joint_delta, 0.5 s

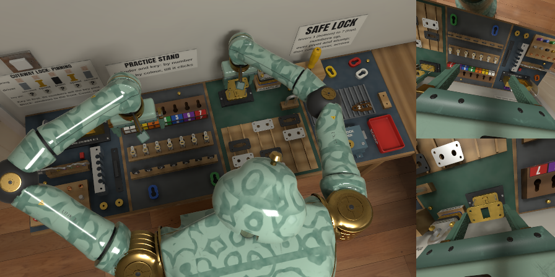R joints 90 17 -87 59 116 -105 76, 605 -134 106, 0 -1 -100, 0 100 -1, 75. L joints 136 46 -112 114 149 -104 95, 418 202 301, 0 -1 -100, 0 100 -1, 110. Torso joints 322. Base. Camera -12 98 1258, 35 -7 -93, -21 -98 0

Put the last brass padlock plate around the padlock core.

R465491499478459539472491 B500500500
